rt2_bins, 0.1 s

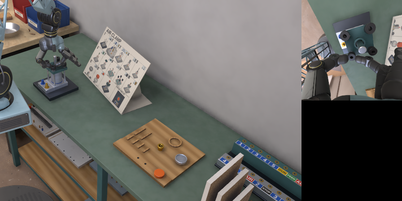R 403 277 164, 0 0 -100, 99 -15 0, 17, tips 0 -21 157, 30 121 159, 0 19 159, -30 122 159. Camera -98 -1224 1187, 48 63 -61, 84 -54 10

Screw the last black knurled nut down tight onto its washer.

0 128 128 128 128 128 93 252 128 128 128 128 126 129 128 127 128 128 128 128
